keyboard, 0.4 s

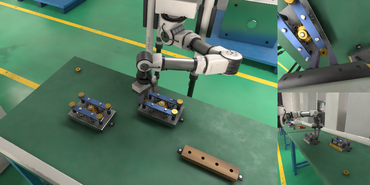R 20 790 705, 0 100 -1, -69 0 -72, 27. Base. Camera 887, -1 73 69, 100 1 0

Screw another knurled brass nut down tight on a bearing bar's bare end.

> e43 x10
